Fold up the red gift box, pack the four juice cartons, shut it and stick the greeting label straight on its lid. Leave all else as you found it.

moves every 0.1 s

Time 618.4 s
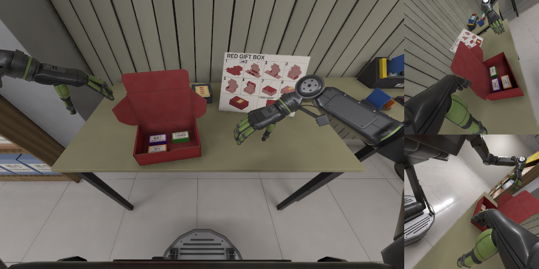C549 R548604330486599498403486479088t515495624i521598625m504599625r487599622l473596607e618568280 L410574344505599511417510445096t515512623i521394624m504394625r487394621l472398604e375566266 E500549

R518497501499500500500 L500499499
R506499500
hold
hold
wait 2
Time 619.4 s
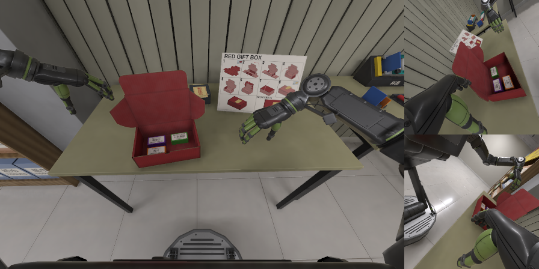C549 R551604331486599497403486479088t515495624i521598625m504599625r487599622l473596607e618567279 L409574344504599511417510445096t515512623i521394624m504394625r487394621l472398604e374566267 E500549

B521531457
B526538448
B530544440
B534548433
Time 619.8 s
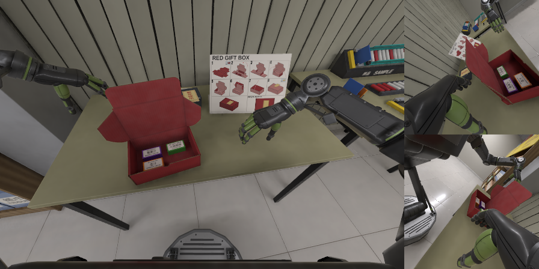C549 R551604331486599497403486479088t515495624i521598625m504599625r487599622l473596607e619567279 L410574344505599511417510445096t515512623i521394624m504394625r487394621l472398604e375566266 E500549

B536550429
B538553425
B539554424
B540554424
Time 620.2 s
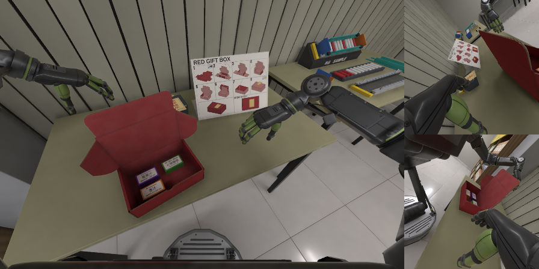C549 R551604331486599497403486479088t515495624i521598625m504599625r487599622l473596607e620567279 L410574344505599510417510446096t515512623i521394624m504394625r487394621l472398604e376566266 E500549

R501499500 B539553425
B537551428
B533547433
B530542440
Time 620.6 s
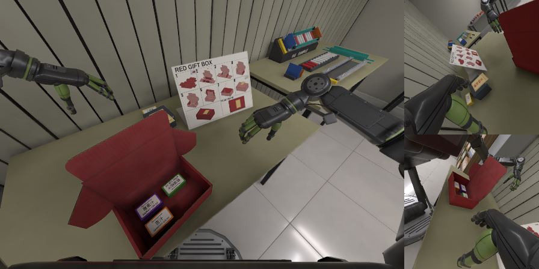C549 R552604331487599497403486479088t515495624i521598625m504599625r487599622l473596607e620567278 L410575344505599510417510446096t515512623i521394624m504394625r487394621l472398604e376566265 E500549

B526537448
B521531457
B516524467
B511516478
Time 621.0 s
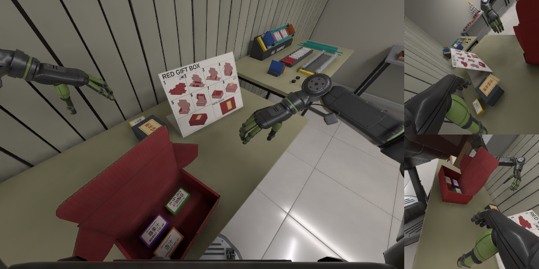C549 R552604330486599497403486479088t515495624i521598625m504599625r487599622l473596607e620567277 L410574343505599510417510446096t515512623i521394624m504394625r487394621l472398604e376566265 E500549

B505508489
hold
hold
hold
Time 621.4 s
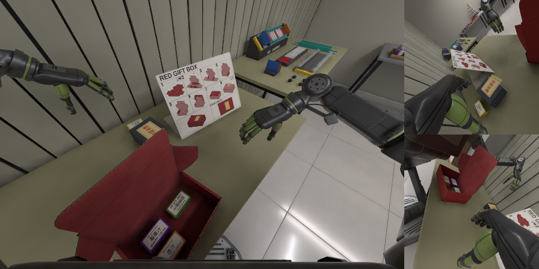C549 R552604330486599497403486479088t515495624i521598625m504599625r487599622l473596607e620567278 L410574343505599511417510446096t515512623i521394624m504394625r487394621l472398604e375566265 E500549

hold
hold
hold
hold
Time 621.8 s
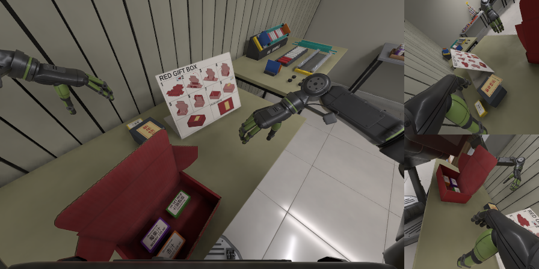C549 R551604331486599497403486479088t515495624i521598625m504599625r487599622l473596607e619567278 L410574344505599510417510445096t515512623i521394624m504394625r487394621l472398604e376566265 E500549

hold
hold
L501500500
L504507506500498501500
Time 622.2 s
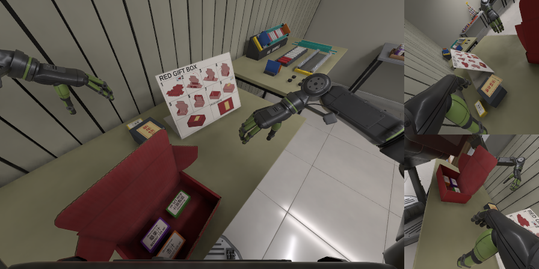C549 R551604331486599497403486479088t515495624i521598625m504599625r487599622l473596607e619567278 L410574344505599511417510445096t515512623i521394624m504394625r487394621l472398604e375566266 E500549

L508515513501495501500
L509526523502491503500
L507536531502488504500
L506540534502489505500
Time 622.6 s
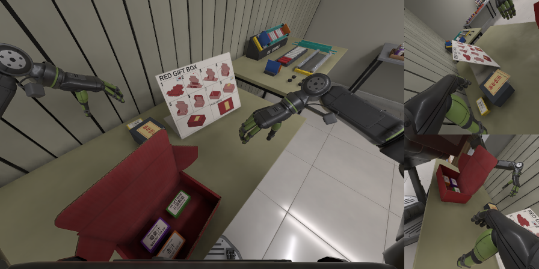C549 R551604331486599497403486479088t515495624i521598625m504599625r487599622l473596607e619567278 L412586354499599512424507436096t515512623i521394624m504394625r487394621l472398604e378571269 E500549

L505541535502492505500
L505542535502495505500
L505543535502498506500
L505543532502501506500
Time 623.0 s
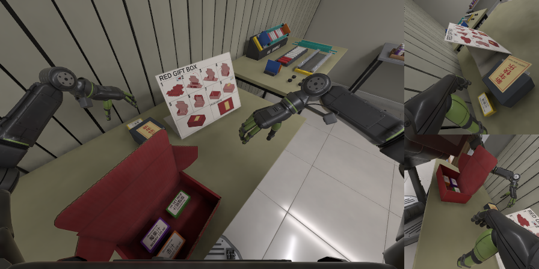C549 R551604330486599497403486479088t515495624i521598625m504599625r487599622l473596607e619567278 L414605369490599513429503430096t515512623i521394624m504394625r487394621l472398604e386578278 E500549

L504540527502503505500
L503533517501503503500
L501522508501502502500
L500510502
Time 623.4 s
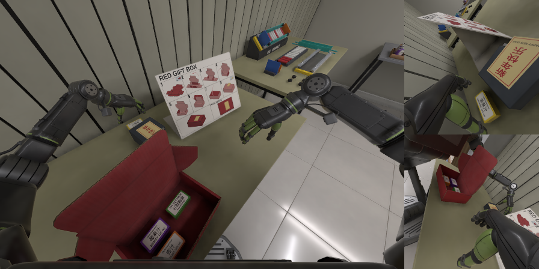C549 R551604330486599497403486479088t515495624i521598625m504599625r487599622l473596607e619567278 L415620378486598515426499432096t515512623i521394624m504394625r487394621l472398604e393582283 E500549

L500502499
L500499499
hold
L500500499
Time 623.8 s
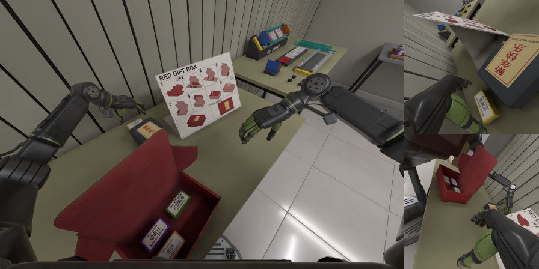C549 R551604330486599497403486479088t515495624i521598625m504599625r487599622l473596607e619567278 L415621378486598515426500432096t515512623i521394624m504394625r487394621l472398604e393583283 E500549

L499504498
L499510498
L498516498
L499519498500499499500
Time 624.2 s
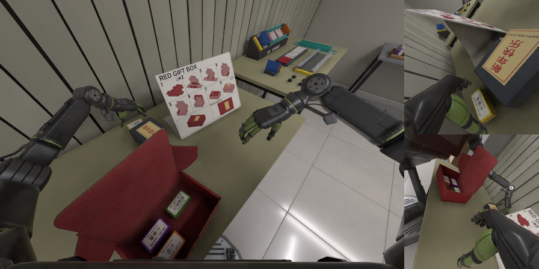C549 R551604330486599497403486479088t515495624i521598625m504599625r487599622l473596607e619567278 L414625377485598515426499432096t515512623i521394624m504394625r487394621l472398604e393584283 E500549

L500519498
L500518498
L500512499
L500508499
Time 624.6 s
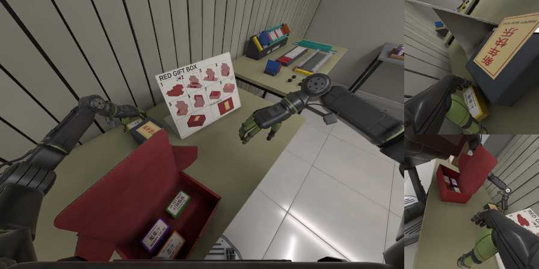C549 R551604330486599497403486479088t515495624i521598625m504599625r487599622l473596607e619567278 L414633377486598515427500432096t515512623i521394624m504394625r487394621l472398604e394588282 E500549

hold
hold
hold
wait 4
Lt500491501i500505501m500505500r500505500l500505503
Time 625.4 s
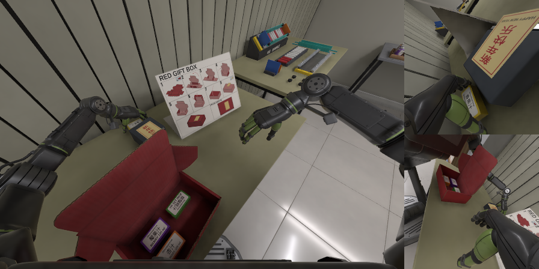C549 R551604330486599497403486479088t515495624i521598625m504599625r487599622l473596607e619567278 L414634377486598515427500432096t515512623i521394624m504394625r487394621l472398604e394588281 E500549

hold
Lt500492501i500508501m500505500r500505500l500505503
Lt500494500i500506500m500505500r500505500l500505502
Lt500494500i500505500m500505500r500506500
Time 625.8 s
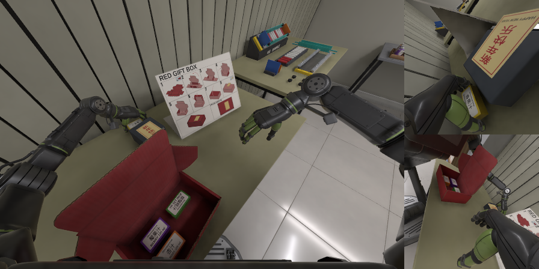C549 R551604330486599497403486479088t515495624i521598625m504599625r487599622l473596607e619567278 L414634377486598515427500432086t515502624i521403625m504400625r487400621l473405607e394588281 E500549

Lt500495500i500505500m500505500r500506500l500502501
Lt500494500i500505500m500505500r500506500l500509501
Lt500494500i500502500m500505500r500506500l500508501
Lt500499500i500499500m499505500r500506500l500507501
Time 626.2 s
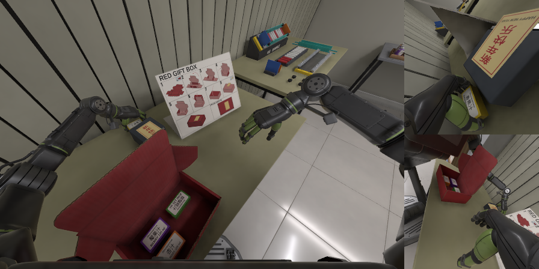C549 R551604330486599497403486479088t515495624i521598625m504599625r487599622l473596607e619567278 L414634377486598515427500432076t515498624i521407625m505406625r487407621l473415609e394588281 E500549

Lt500498500i500502500m499500500r500501500l500500501
Lt500492501i500505501m500501500r500501500l500495500
Lt500487501i500507501r500501500
Lt500485500m501503500
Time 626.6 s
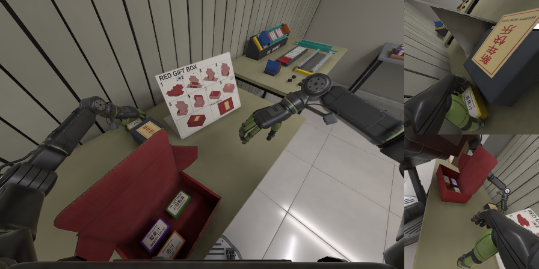C549 R551604330486599497403486479088t515495624i521598625m504599625r487599622l473596607e619567278 L414634377486598515427500432075t515497624i521407626m504407625r487407621l473411609e394588281 E500549

Li500507500m500503500r501502500
Lr501503500
Lt499488500
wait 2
L500489499e497493501
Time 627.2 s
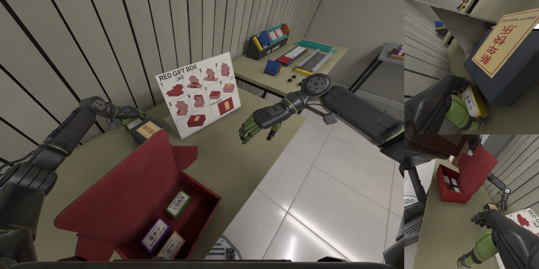C549 R551604330486599497403486479088t515495624i521598625m504599625r487599622l473596607e619567278 L414634377486598515427500432074t515496624i521407625m504407625r488407621l473410609e394588281 E500549

L499478498
L498466491500502500500
L497459482500504500500
L493456470500506500500
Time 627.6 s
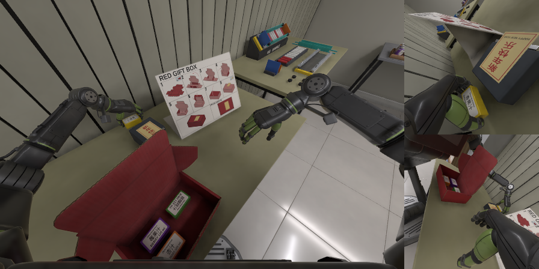C549 R551604330486599497403486479088t515495624i521598625m504599625r487599622l473596607e619567278 L413621373486598516425500434074t515496624i521407625m504407625r488407621l473410609e389583279 E500549

L489458459500508500500
L485460453500508500500
L482462452499509500500
L476467453499509500500
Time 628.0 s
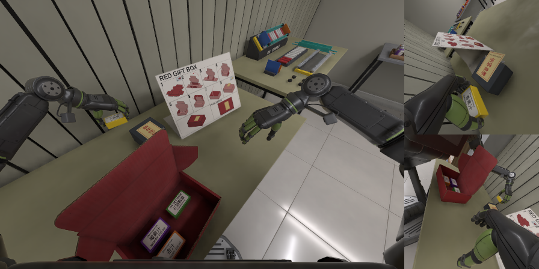C549 R551604330486599497403486479088t515495624i521598625m504599625r487599622l473596607e619567278 L407603355488598518417500444074t515496624i521407625m504407625r488407621l473410609e377575265 E500549

L471473455499508500500
L472482464499507500500
L477490476499505499500
L487496488
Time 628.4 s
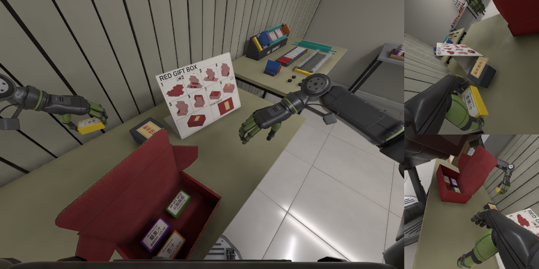C549 R551604331486599497403486479088t515495624i521598625m504599625r487599622l473596607e619567278 L396595340490598519412500453074t515496624i521408625m504407625r488407621l473410609e370567252 E500549

L496498496
hold
hold
hold
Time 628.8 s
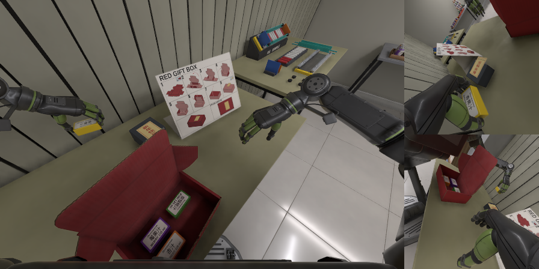C549 R551604331486599497403486479088t515495624i521598625m504599625r487599622l473596607e619567278 L395595339491598518412500453074t515496624i521408625m504407625r488407621l473410609e370566251 E500549

B497496506
B491490516
B484482528
L504496496501500501500 B477474538
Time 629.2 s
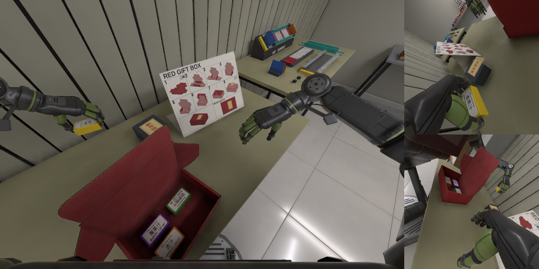C549 R552604330487599497403486479088t515495624i521598625m504599625r487599622l473596607e621567276 L396595338491598518412500453074t515496624i521408625m504407625r488407621l473410609e371566249 E500549

B472467548
B468462556
B465457563
B462454569
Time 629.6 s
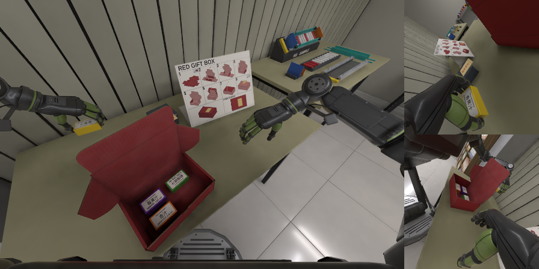C549 R552604330486599497403486479088t515495624i521598625m504599625r487599622l473596607e620567278 L396595339490598518412500453074t515496624i521408625m504407625r488407621l473410609e371566251 E500549

B460450574
B458448577
B458448576
B459449574
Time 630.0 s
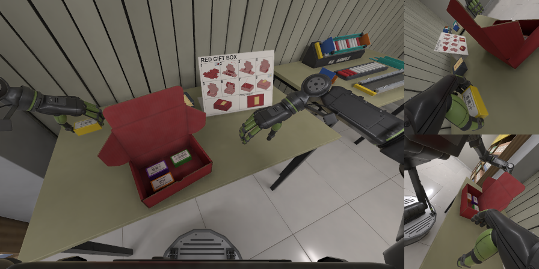C549 R552604331486599497403486479088t515495624i521598625m504599625r487599622l473596607e620567279 L396595339490598518412500453074t515496624i521408625m504407625r488407621l473410609e370566251 E500549

B461451571
L500500502 B463454568
B466458562
Lt500488500i499507501m501503500r499503501 B470463555
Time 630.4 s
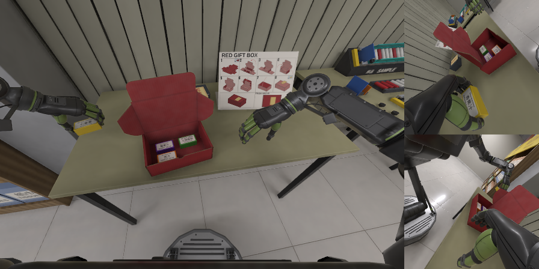C549 R551604331486599497403486479088t515495624i521598625m504599625r487599622l473596607e619567279 L395595339490598518412500453074t515496624i521408625m504407625r488407621l473411609e370566251 E500549

B475470545
B480477536
B486484525
Lr501502500 B492492513
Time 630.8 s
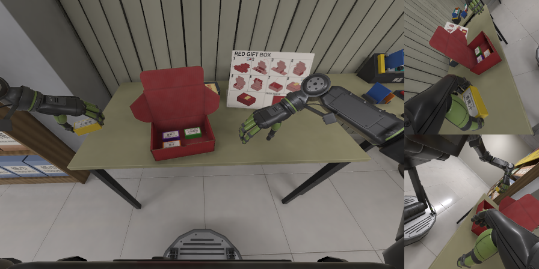C549 R551604331486599497403486479088t515495624i521598625m504599625r487599622l473596607e618567279 L395594339490598519412500453074t515496624i521407625m505407625r487407622l473410609e369566252 E500549

hold
hold
hold
hold
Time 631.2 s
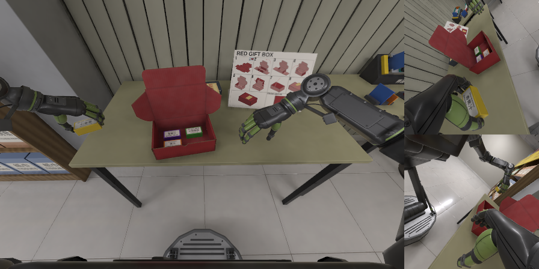C549 R551604331486599497403486479088t515495624i521598625m504599625r487599622l473596607e620567278 L395595339490598518412500453074t515496624i521407625m505407625r487407622l473410609e371566251 E500549

hold
L511501491
L523507486500502500500
L537510486500504500500
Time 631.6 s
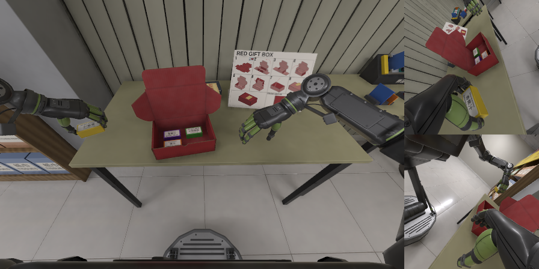C549 R551604331486599497403486479088t515495624i521598625m504599625r487599622l473596607e619567278 L400597336490598518411500454074t515496624i521407625m505407625r487407622l473410609e369565248 E500549

L550512489501505500500
L558512493501506500500
L560511497500506499500
L559510501500506499500
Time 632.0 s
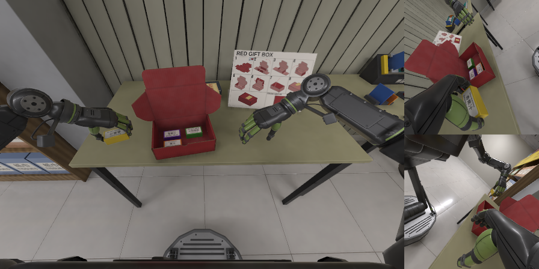C549 R551604331486599497403486479088t515495624i521598625m504599625r487599622l473596607e619567278 L424603334492598519408500462074t515496624i521407625m505407625r487407622l473411609e372572254 E500549

L558509503500506500500
L559507506501505500500
L560507508501505500500
L559507510500505500500
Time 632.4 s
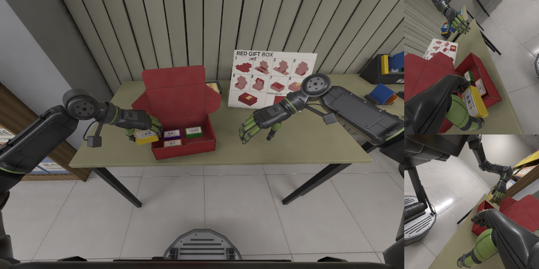C549 R551604331486599497403486479088t515495624i521598625m504599625r487599622l473596607e619567278 L450607337493598520405499469074t515496624i521407625m505407625r487407622l473411609e383583270 E500549

L558506513500505499500
L558505515501504499500
L556505516501504500500
L554505517501504500500
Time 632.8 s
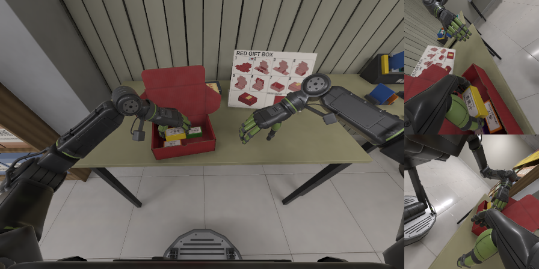C549 R551604330486599497403486479088t515495624i521598625m504599625r487599622l473596607e619567278 L475611344494598520403499476074t515496624i521407625m505407625r487407622l473411609e401589287 E500549

L550507517501503499500
L536516512500503499500
L520527507
L507534503501501499500
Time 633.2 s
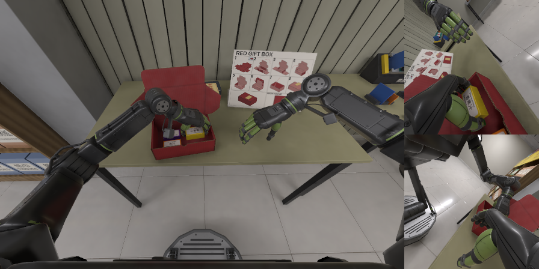C549 R551604330486599497403486479088t515495624i521598625m504599625r487599622l473596607e619567278 L491618350495598520402499480074t515496624i521407625m505407625r487407622l473410609e414592294 E500549

L500534500
L498527499
L499520499
L500512499
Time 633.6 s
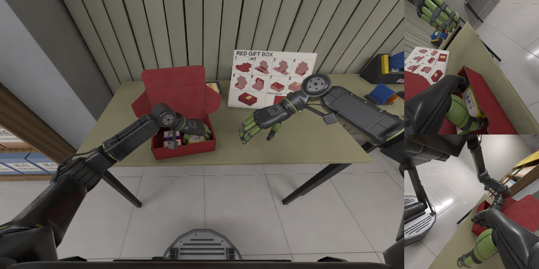C549 R551604330486599497403486479088t515495624i521598625m504599625r487599622l473596607e619567278 L492631350496598521402500480074t515496624i521407625m505407625r487407622l473410609e415598291 E500549

L499507499
hold
hold
hold
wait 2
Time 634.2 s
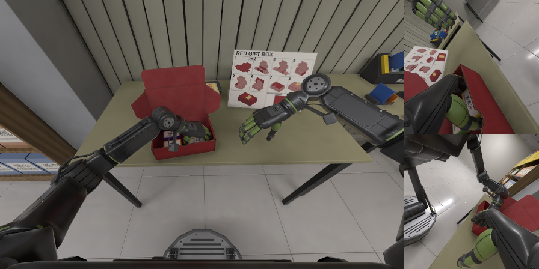C549 R551604330486599497403486479088t515495624i521598625m504599625r487599622l473596607e619567278 L492633350496598521402500480074t515496624i521407625m505407625r487407622l473410609e415599290 E500549

L499499500
hold
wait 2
Lt500494500i500503500m500501500r500501500
Lt500501500i500501500m500501500r500500501
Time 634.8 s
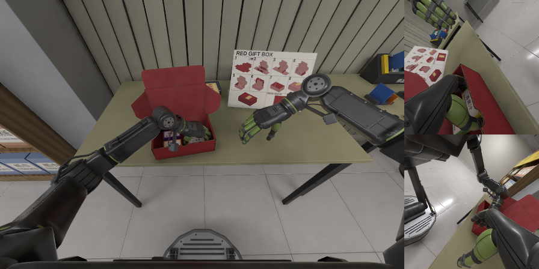C549 R551604330486599497403486479088t515495624i521598625m504599625r487599622l473596607e619567278 L492634351496598521402500480074t515496624i521407625m505407625r487407622l473410609e415599290 E500549

Lt500502500i500498500m500498500r500498500l500498499
L499499499t500504500i500496500m500495500r500496500l500496499
Lt500508500i500494500m500493500r500493499l500491496
Lt500507500i500495500m500496500r500496500
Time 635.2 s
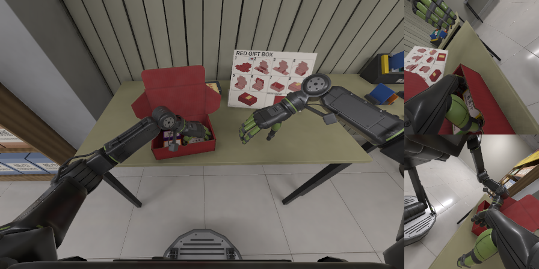C549 R551604330486599497403486479088t515495624i521598625m504599625r487599622l473596607e619567278 L492634351496598521402500480084t515501624i521403625m505403625r487403622l473406607e415599290 E500549

Lt500504500i500499500m499498500l499495498
Lm499499500l500499500
Lt500499500l499500500
hold
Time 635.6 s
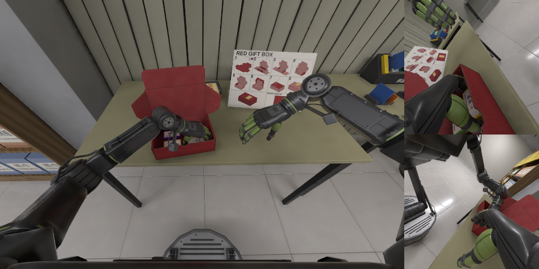C549 R551604330486599497403486479088t515495624i521598625m504599625r487599622l473596607e619567278 L492634350496598521402500480089t515505624i521402625m504401626r487401622l472402606e415599290 E500549

L499493499l500499500
L499485499e498491506
L499473499
L499461499
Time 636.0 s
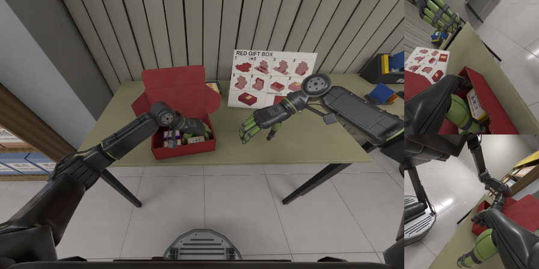C549 R551604330486599497403486479088t515495624i521598625m504599625r487599622l473596607e619567278 L492627350496598521402500480088t515505624i521402625m504400626r487401622l472401605e414595292 E500549

L499458499m500501500
L499464498
L499476498
L499489499500500501500
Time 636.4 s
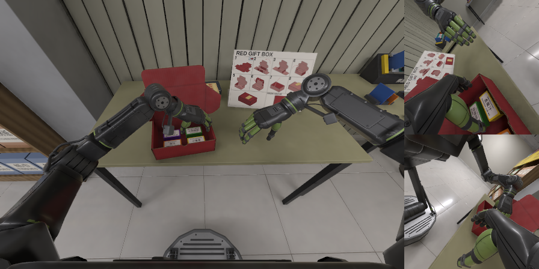C549 R551604330486599497403486479088t515495624i521598625m504599625r487599622l473596607e619567278 L492612350496598521402501480088t515505624i521402625m504401625r487401622l472401605e414589296 E500549

hold
hold
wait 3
L500500499
hold
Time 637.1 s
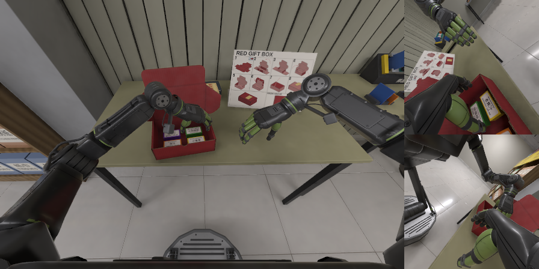C549 R551604330486599497403486479088t515495624i521598625m504599625r487599622l473596607e619567278 L492612350495598521402500480088t515505624i521402625m504401626r487401622l472401605e414589296 E500549

hold
hold
R491493502501506502500t500493498i500506499m500508500r500507500l500507497 L487494497499496495500t500487500i500512500m500511500r500511500l500507503
R482487506502513503500 L473488495497491490500
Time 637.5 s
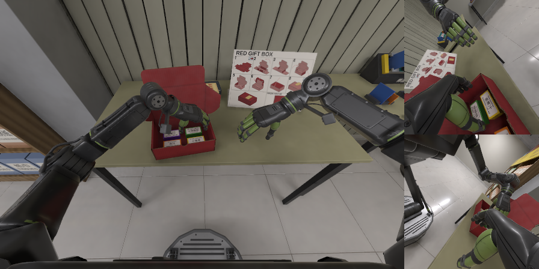C549 R548602331484599499402484485095t515492624i521602625m504603625r487603622l473598605e619567277 L488610350499598520403504476076t515498625i521408626m504407626r487407622l472404607e412589294 E500549

R473482509503520504500i500506499m500506500r500507500l499507497 L458483492496486486500t500488500i500511500m500511500r500511500l500507503
R466477512505525506500l499505497 L449480490495481482500t500490500i500509500m500511500r500511500l500510502
R463475513505527507500r500501500l499503498 L444478488495479480500t500496500i500502500m500502500r500507500
R462475513505528508500 L444478488495480480500t500497500i500503500m500504500r500503500l500505500
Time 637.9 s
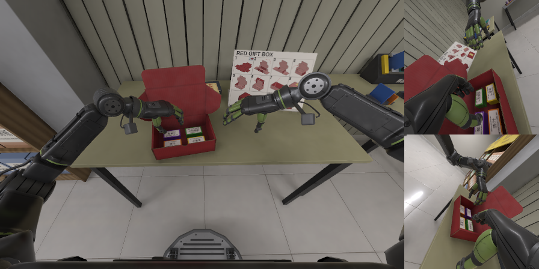C549 R534593338478597512405476521096t515488623i521606624m504606625r487607622l472604602e620566277 L467601345521596517418527449056t515488624i521417626m504416626r487419622l473416609e393591278 E500549

R463476513505527507500 L447479489494481481500t500499500r500502500l500503500
R463477513505527507500l500499501 L447479490494480481500t500498500i500503500m500504500l500502500
R463477513505527507500 L447480489495480481500t500497500i500502500m500501500
R463476512505526507500l500500501 L447481488495480481500t500499500i500502500m500502500
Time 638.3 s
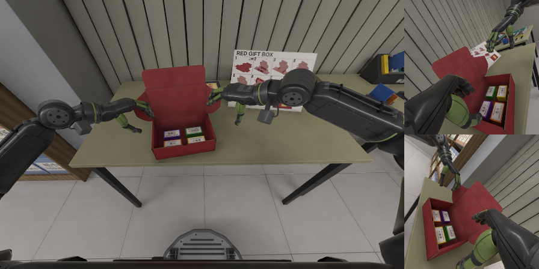C549 R518583345477593528424464554096t515488623i521606624m504606625r487607622l472604603e616562284 L445592341543588520448542426051t515486624i521420626m504419626r487420622l473418609e377585255 E500549

R469479510505522507500l500501500 L458484490495484485500t500496500i500502500e477468456
R477484508504518505500 L471488493496489490500t500501500i500501500e484466470
R482488508503515504500 L477491495497491492500t500501500e489470476
R482487508503515504500 L478491495498492492500e494483478
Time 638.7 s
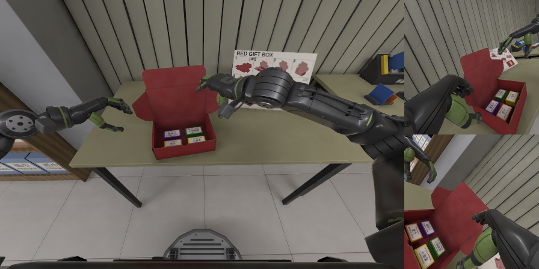C549 R507576350479589539444456570096t515488623i521606624m504606625r487607622l472604602e605563294 L432586338554581524469545416050t515486624i521421626m504421626r487420622l473418609e369571239 E500549

R475483509504519505500 L484493495499494494500e499498485
R466477512505524506500 L489496496499496497500
R464477517503525506500 L495498497499498499500
R467478524501522505500
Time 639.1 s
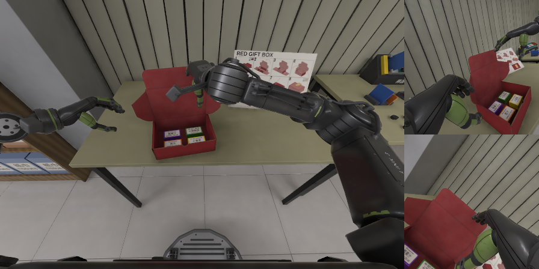C549 R493567357486586549474449582096t515488623i521606624m504606625r487607622l472605602e584561307 L428585337556578526476546414050t515486624i521421626m504421626r487420622l473418609e369571235 E500549

R475481537497515502500 L502499499500500500500
R484486548493507499500 L502498499
R490498549493502499500
R493509544495500499500
